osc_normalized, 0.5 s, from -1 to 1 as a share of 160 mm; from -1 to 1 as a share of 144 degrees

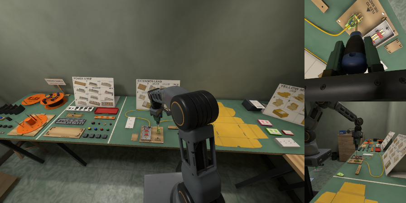R 483 93 196, -10 -14 -99, -80 60 0, 31. Base. Camera 24 162 745, 75 -4 -66, -6 -100 0

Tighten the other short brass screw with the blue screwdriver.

[0.003, 0.001, -0.046, 0.000, 0.001, 0.010, 0.53, 0.000, 0.000, 0.000]
